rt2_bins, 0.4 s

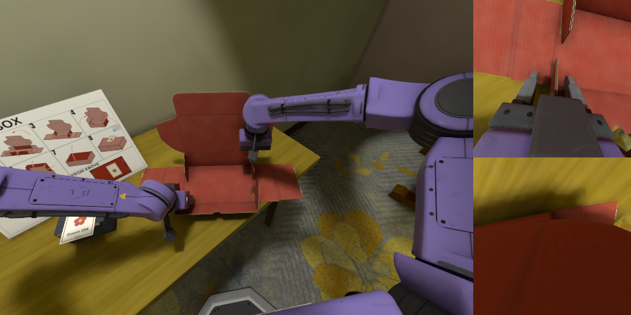R 540 -135 86, 11 -1 -99, -13 -99 0, 0. L 452 121 22, 48 -7 -87, -14 -99 1, 56. Base. Camera 127 -12 568, 66 -11 -75, -16 -99 0

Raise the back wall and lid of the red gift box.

0 132 127 132 128 128 128 255 167 122 131 128 128 128 133 128 128 128
